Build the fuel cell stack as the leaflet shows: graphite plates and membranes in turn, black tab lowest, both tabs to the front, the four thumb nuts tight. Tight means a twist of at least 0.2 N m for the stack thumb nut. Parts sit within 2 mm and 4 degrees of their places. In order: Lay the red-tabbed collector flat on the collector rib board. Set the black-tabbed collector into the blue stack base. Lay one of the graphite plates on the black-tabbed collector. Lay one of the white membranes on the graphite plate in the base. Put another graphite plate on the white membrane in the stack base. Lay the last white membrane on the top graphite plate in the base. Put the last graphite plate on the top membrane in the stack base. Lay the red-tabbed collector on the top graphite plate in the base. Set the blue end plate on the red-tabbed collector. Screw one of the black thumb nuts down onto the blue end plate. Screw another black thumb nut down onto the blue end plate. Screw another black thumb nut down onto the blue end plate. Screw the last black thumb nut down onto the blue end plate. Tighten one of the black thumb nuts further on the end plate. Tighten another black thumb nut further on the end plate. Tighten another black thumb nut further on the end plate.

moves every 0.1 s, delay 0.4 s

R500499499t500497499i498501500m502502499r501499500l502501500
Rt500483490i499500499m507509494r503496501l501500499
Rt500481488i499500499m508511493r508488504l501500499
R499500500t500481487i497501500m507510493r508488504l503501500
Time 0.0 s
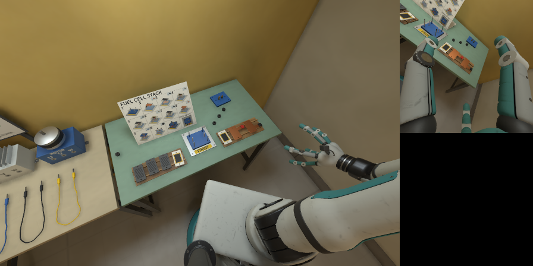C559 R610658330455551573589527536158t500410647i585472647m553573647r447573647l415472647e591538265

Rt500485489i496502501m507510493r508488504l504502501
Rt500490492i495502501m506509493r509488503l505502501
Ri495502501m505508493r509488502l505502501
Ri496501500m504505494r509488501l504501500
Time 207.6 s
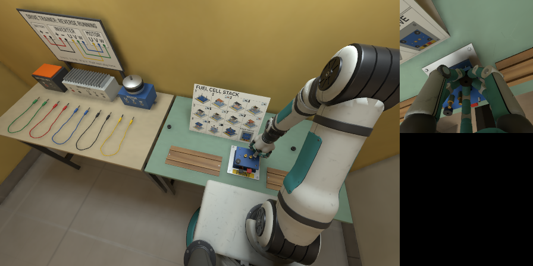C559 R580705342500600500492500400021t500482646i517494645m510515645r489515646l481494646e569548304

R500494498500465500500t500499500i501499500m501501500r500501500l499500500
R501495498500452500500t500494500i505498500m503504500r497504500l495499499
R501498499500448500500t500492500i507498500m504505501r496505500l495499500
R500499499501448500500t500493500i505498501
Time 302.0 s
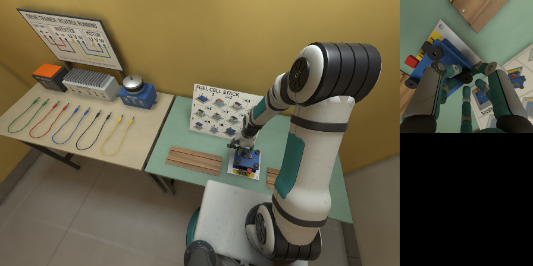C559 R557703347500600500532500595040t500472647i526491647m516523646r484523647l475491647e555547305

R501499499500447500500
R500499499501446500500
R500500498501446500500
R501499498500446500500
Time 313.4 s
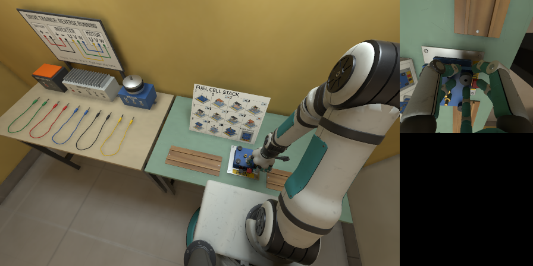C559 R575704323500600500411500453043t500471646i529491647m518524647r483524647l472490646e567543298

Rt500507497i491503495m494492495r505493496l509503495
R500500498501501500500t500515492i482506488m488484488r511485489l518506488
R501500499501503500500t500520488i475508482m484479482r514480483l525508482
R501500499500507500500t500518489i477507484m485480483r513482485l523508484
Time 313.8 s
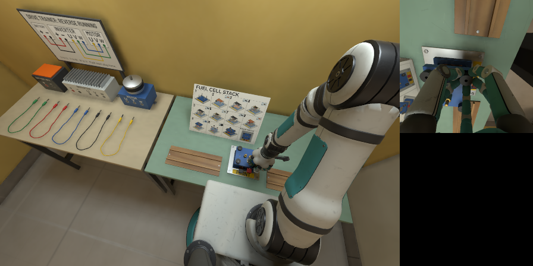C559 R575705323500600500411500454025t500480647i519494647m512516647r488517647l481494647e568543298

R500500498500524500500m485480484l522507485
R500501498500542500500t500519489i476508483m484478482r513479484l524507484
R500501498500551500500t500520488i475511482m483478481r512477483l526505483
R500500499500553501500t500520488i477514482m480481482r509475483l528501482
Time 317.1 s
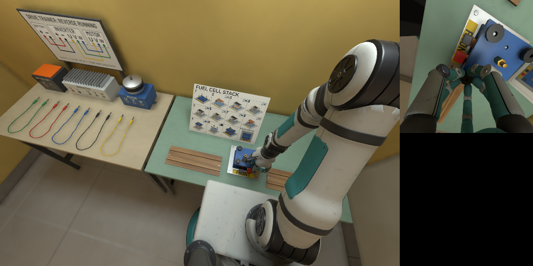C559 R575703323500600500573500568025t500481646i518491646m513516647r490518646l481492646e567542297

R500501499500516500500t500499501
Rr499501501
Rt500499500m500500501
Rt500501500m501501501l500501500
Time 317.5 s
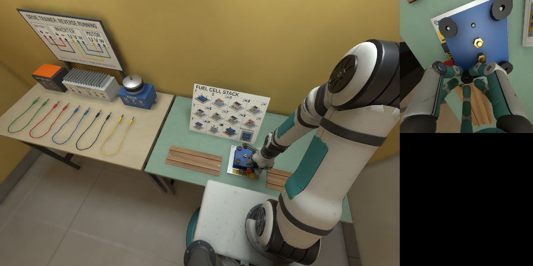C559 R575703323500600500600500508034t500475645i522492645m514520645r487520645l477491646e567543297

R501501499t500504500i496501500m498498500r502497500l503502500
R501504499500501500500t500508500m496495500r504494500l506503500
R501504499t500505500i495501500m494492500r503495500l504502500
Rt500505500i495502500m497496500r503495500l505501500
Rt500499500i496502500m497496500r501499500l505501500
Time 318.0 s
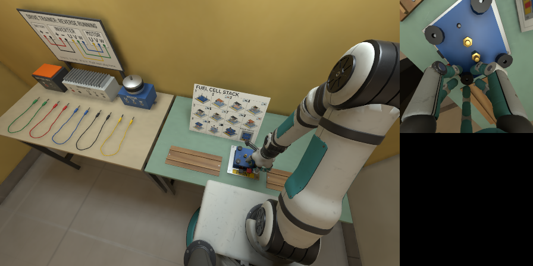C559 R575704323500600500599500484038t500473646i525492646m516522647r484522647l475491646e567543298

R500501499500501501500t500501499i498501499m499498499r502497498l501500499
R500501499500502501500t500510495i487504493m491487492r509487492l512504493
R500501498500504500500t500519490i478507485m485479484r515478483l522507485
R500501498500518500500t500523486i472509480m482475479r519472477l528509480
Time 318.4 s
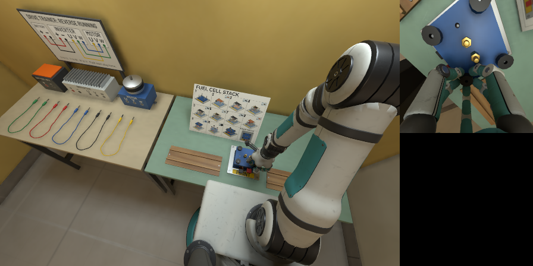C559 R575705323500600500599500483026t500480647i520493647m512517647r487518647l480494646e568544299

R500501499500535500500r517471477
R500501499500532500500r513469478
R500500498500516500500i475513481m480478479r506467479l527504481
R500500498i477515481r501471484l529501481
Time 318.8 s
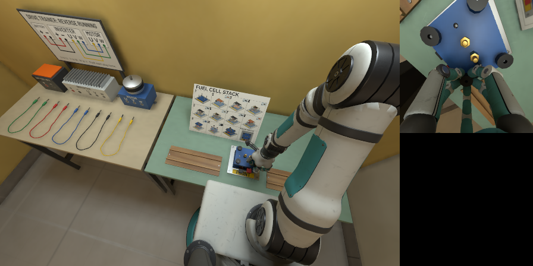C559 R575706323500600500598500480023t500481646i517494646m510515646r490518647l483494645e568544299

Ri477517482r500471484l529500481
Ri477517481m478480480r499470483l529499480
hold
R500500498i477517481r499469483l530499480
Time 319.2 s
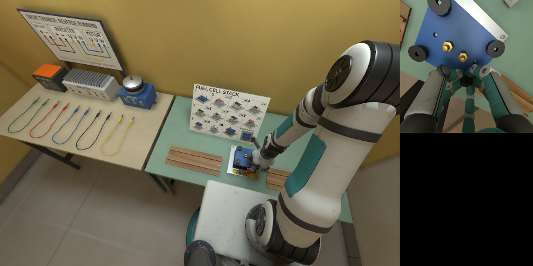C559 R575706323500600500584500446019t500482645i515490645m513512645r499517644l483499645e568544299

R500500498500506500500
R500500498500517500500t501521487i478517481m481478480r499468482
R500500498500519500500
R499500498500511500500
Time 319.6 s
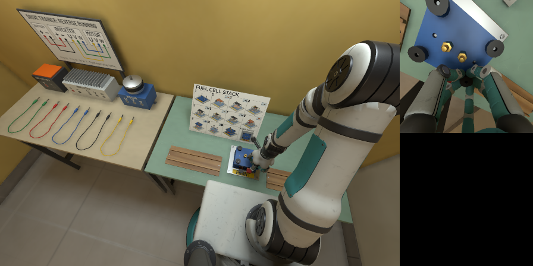C559 R575706323500600500584500445019t500482645i515492645m511513645r497517644l483497645e568544299

R499500498500504500500
Rt501521487i478516482m484477481r500468481
hold
R499500497500511500500
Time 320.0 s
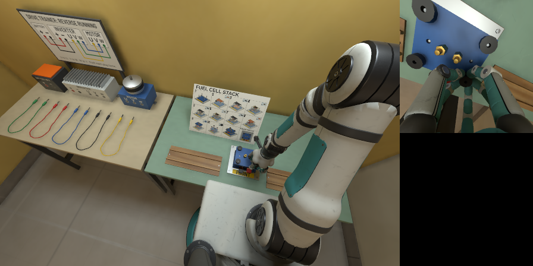C559 R575706323500600500573500432019t500482645i515494645m509514645r494516645l482494645e568544299

R499500497500531500500
R499500497500545500500
R499500498499549500500
R498500498499539500500
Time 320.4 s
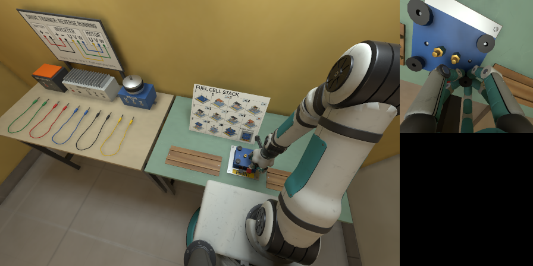C559 R575706323500600500571501429019t500482645i515494644m509514645r493516645l482494645e568544299

R498500498500520500500t501522486i479515483m486477481r501468481l530505479
Rt501522486m486476481l531505478
hold
R499500499
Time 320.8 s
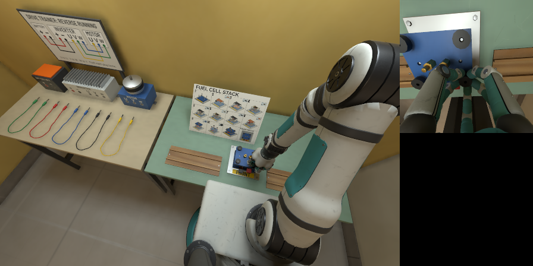C559 R575706323499600500522500403019t500482646i515495644m508514645r492515645l482493645e568544299

R499500499499507500500
R499500499499518500500t501522486l530504479
R499500499500519499500t501522486l531503478
R499500499500511499500
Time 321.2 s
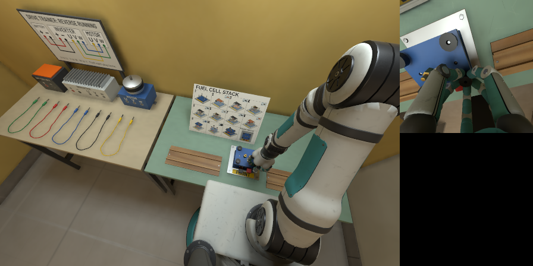C559 R575706323499600501506501400019t500482646i515494645m509514645r491515645l482494645e568544299

Rt501522486i479519482m482479481l532500478
hold
hold
R500498499t500511494i487508492m490489492r504484491l517501491
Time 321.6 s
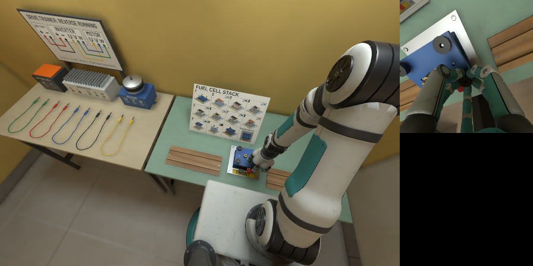C559 R575706323500600500489500401019t500482645i515492645m511512645r492515645l482496645e568544299

R500495499500501500500t500499500i499500500m500499500r500499500l501500500
R500494499500500500500i501500500m501500500r499500500l500499500
R500494499500496500500m500500499r498500500l500499499
R500493499500478500500t500500499i500501499m500500499l500499499
R500494499500459500500i500501499m500500499r499500499l499500499
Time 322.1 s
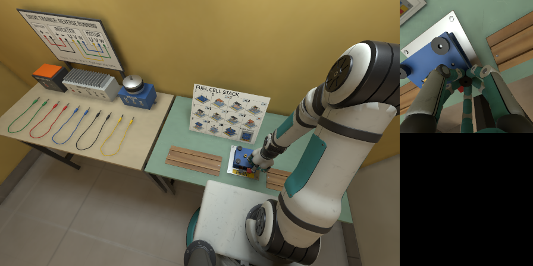C559 R575706323500600500486500401019t500482645i515491645m512512645r493516645l482496645e568544299

R500496499500450500500t500496499i504499499m502504499r496504499l495499500
R500498499500449500500t500494500i507500500m503507500r494505501l494498501
R501499499500448501500t500495501i508500501
R501500499500448501500i505501501m501505501r496502501l497498501
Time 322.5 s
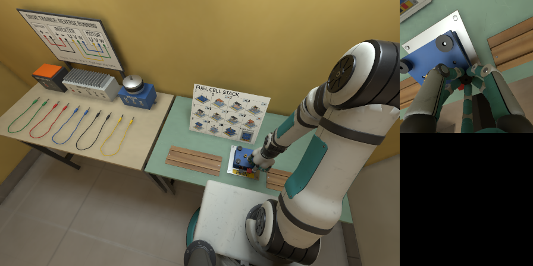C559 R575704323500600500500500400024t500479646i518491646m514514646r492517646l481495645e567543297

R501502499500448500500t500499501r497501501
R500504499500452500500i501500501
R500503499500470500500
R501501499501489500500
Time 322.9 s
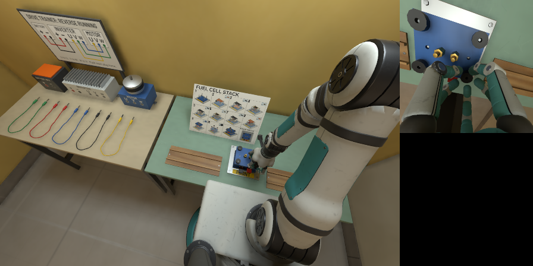C559 R575703323500600500569500427035t500474646i523491646m516519646r487521646l476494646e567542297

Rl500499501
hold
Rt500502500i498501500m500500501r501499500l501500500
R500501498t500505500i495502500m498497501r503496500l504501500
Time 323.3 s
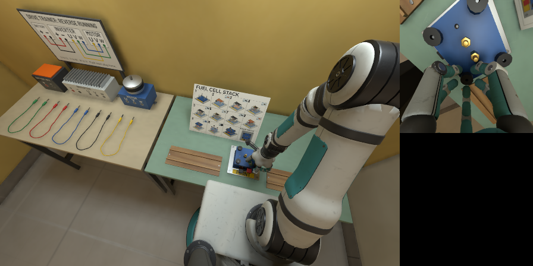C559 R575704323500600500599500483038t500473647i526491647m516521646r484522647l474492646e567543298

R500504498t500505500i494502500m495494500r503495500l505502500
R500503499500501500500t500505500i495502500m497496500r503496500l505502500
Rt500505500i494502500m497495500r503496500l506502500
Rt500505500i495502500m497496500r500499500l506502500
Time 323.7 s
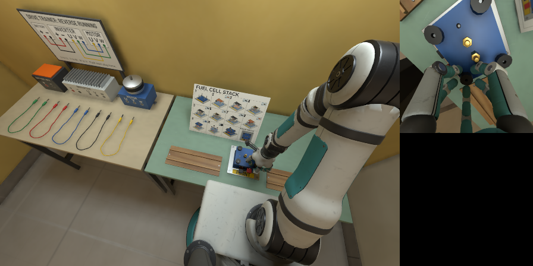C559 R575704323500600500599500485037t500474647i525492647m516522647r485521647l475492647e567543298

R501501499500501500500t500505497i492503496m495493496r506492495l508502496
R501501498500503500500i491503495m495493495r507491494l508502495
R501501498500507500500t500508496i488505494m493490494r510487493l511503494
R500501499500523501500t500509496i488506494m492490494r510486493l512504494
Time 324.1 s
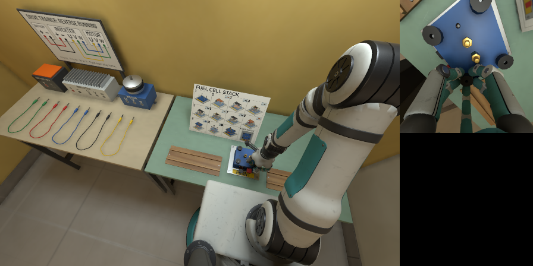C559 R575705323500600500599500484026t500480647i520493647m512516647r487518648l481494647e568544299

R500501499500537501500t500510496i487507493m491490494r510485492
R500501499500528500500t500510495i486509492m489490493r509481490l514502493
Rt500511495i486512492m486491492r507479489l516499492
R501501499500503500500t500512494i485514491m483491491r507477488l517497492
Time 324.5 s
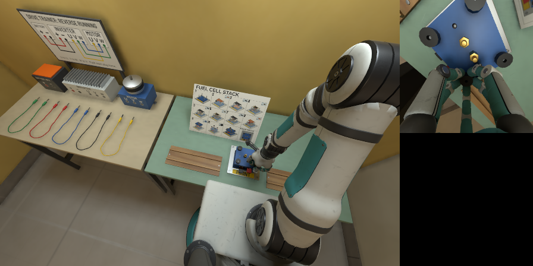C559 R575705323500600501597500475024t500481646i518492647m512514646r488519647l482495646e568544299

Ri484515490m481491490r507476487l518496491
Rt500513493i483516489m480490489r508476486l519496490
R501501499500503501500t500514492i483516488m479490488r509475485l520496489
R501501499500513501500i483517488m478490488
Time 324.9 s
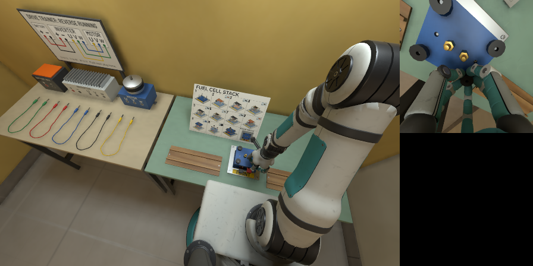C559 R575705323500600500585500447024t500482646i517490646m515512646r490520648l482498646e568544299

R501501499500521500500m478491488l521495489
R501501499500517500500m476491487r512481486
Ri483517488m474491487r514486489l519498490
hold
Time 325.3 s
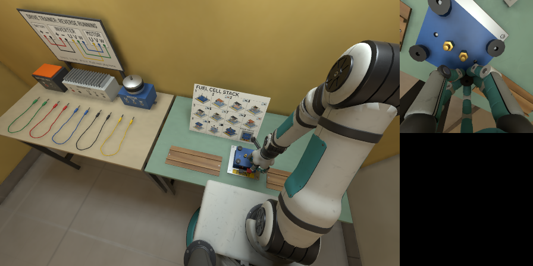C559 R575705323500600500583500444023t500482646i517491646m515512646r488518648l483497646e568544299

Ri483518487m472492486r515486488l520497489
R502501498500503501500
R502501498500510501500t501513493i484518488l519495490
R502501498500515500500
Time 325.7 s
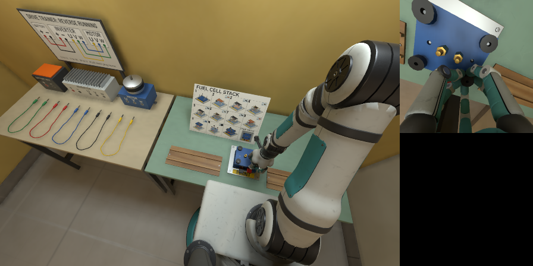C559 R575705323500600500572500431021t500483646i516491646m516511646r487512646l485495645e568544299

R502501498500512500500t501513493i485519488m473492487r516486488
hold
Rt501512493i486519488l520493489
hold
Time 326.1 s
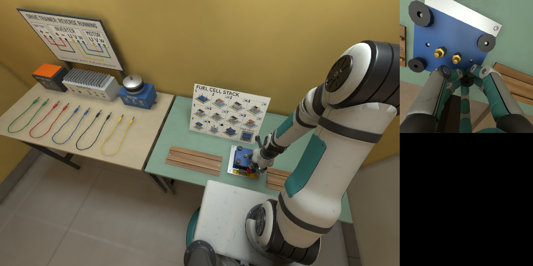C559 R575705323500600501567500425021t500483646i515491646m516511646r487513646l485495645e568544299

R502501498500504500500t501512494i487520489m473493488r515486489l519494490
R502501498500514500500
R502501497500522501500
R502501497500517501500
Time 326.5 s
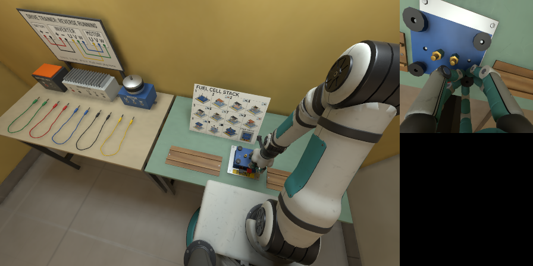C559 R575705323500600500562500421020t500483646i515491646m517510646r488513646l484495646e568544299

R502501497500508500500t501510494i488519490m474495489r512486490l518493491
Rt501510495i489519491m475496490r510486491l518493492
Rt501509495i490518491l517493492
Rt501507497i490511494m483494493r507490494l512499495
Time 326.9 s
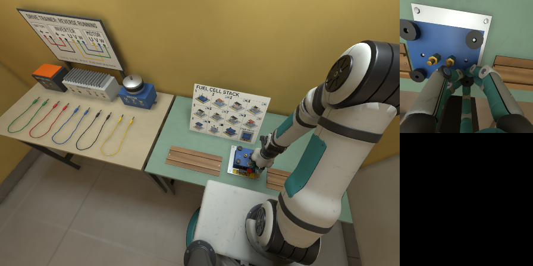C559 R575705323500600500546500411020t500484646i514490646m518509646r490515646l484496646e568544299

R502499497t500503499i497504498m494498498r503496498l505499498
R502498498t500500499i500501500m500501500r500501500l500499500
R502498498t500500499i501501500l500499500
R502497498t500500499i501502500m500502500r500501500l500499500
R501496498t500500499i502502499l500499499
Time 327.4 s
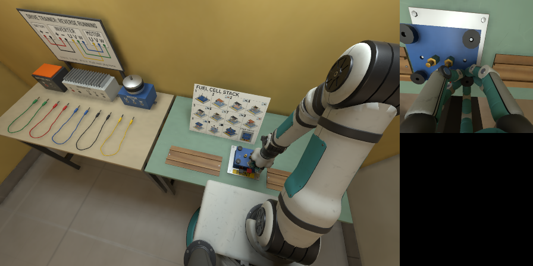C559 R575705323500600500544500410021t500483646i514488646m518509646r490515646l483497646e568544299

R501495499t500498499i503501499m502503500r498502499l498498499
R501490499t500494499i508501499m501507500r496505499l494496499
R501484498500499500500t500489500i513501500m501511501r494507500l489494500
R500482498500493500500t500491501i511501501m500511501r494507501l491496501
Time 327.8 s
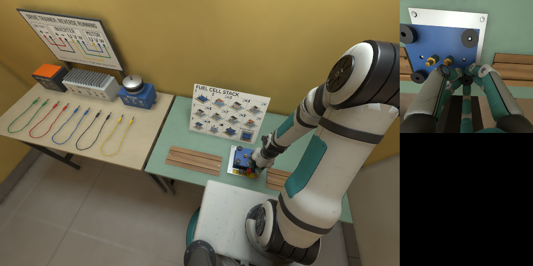C559 R575705323500600500543500410025t500480647i516487647m519510646r489517647l481496647e568544298

R500483499500483500500t500495501i506501501m499508500l495498501
R500488500500468500500m499504500
R499494500500455500500
R497498500500449500500i500501500
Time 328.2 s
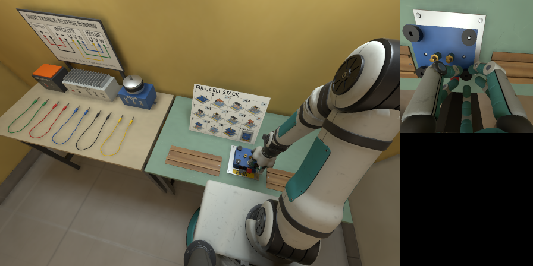C559 R575700323500600500545500410038t500472646i525489646m519518647r485522646l474492646e566541294

R495499501500447500500
R492499501500447500500
R490499501500448500500
R490499502500448500500
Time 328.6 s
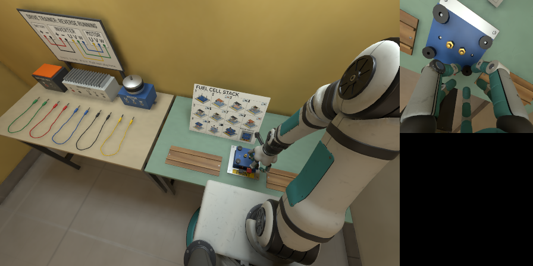C559 R574696323500600500583500445045t500469647i529490646m518524647r482525647l471491647e564538289

R490499502500448501500
R490500502500448501500
R490500502500447500500
R490499502500447500500
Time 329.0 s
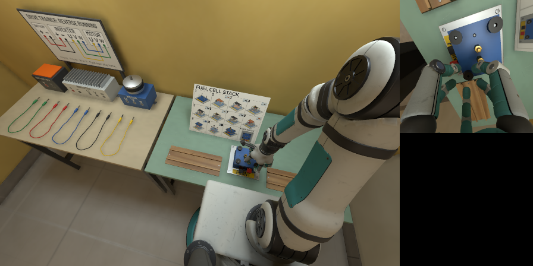C559 R570696324500600500598500520045t500469647i529490646m518524647r482525647l471491647e563537290

R489499501500448500500
R490499502501448500500
R490499502500447500500
R490499502500448500500
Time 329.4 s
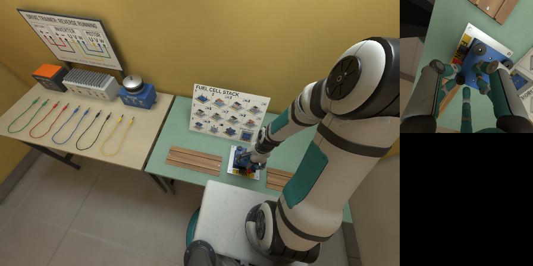C559 R566696325500600500555500584045t500469647i529490646m518524647r482525647l471491647e560538290

R490500502500448501500
R490500501500447501500
R490499501500447500500
R490499502501448500500
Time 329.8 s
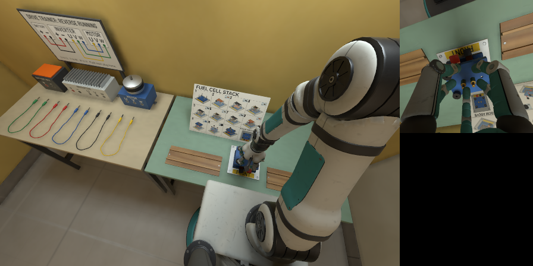C559 R561696326500600500480500598045t500469647i529490646m518524647r482525647l471491647e558538291

R490499502500448500500
R491499501500448500500
R492500501500448500500
R495501500500448500500
